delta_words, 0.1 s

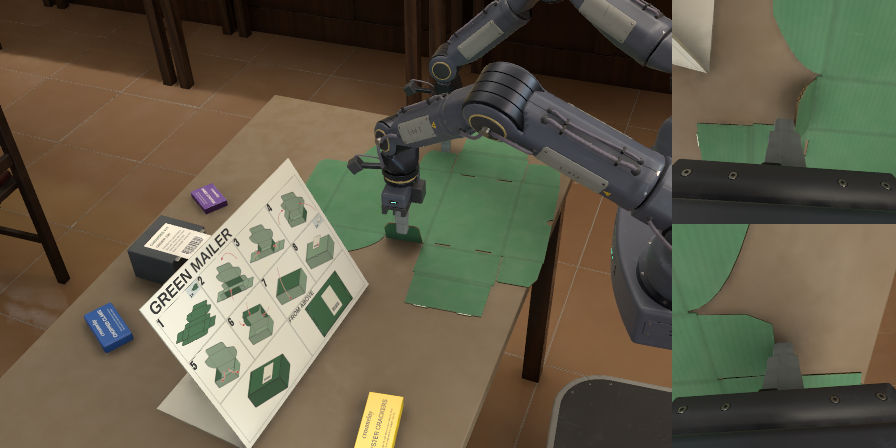R 177 1080 1559, 0 100 1, 33 -1 94, 0. L 52 1019 1205, 0 100 1, 32 -1 95, 0. Base. Camera 1093, -5 64 77, 100 8 0

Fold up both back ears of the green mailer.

R left 2 near 3 tipaway 0 L right 12 down 1 away 34 tipaway 5 tipright 2 B500500500
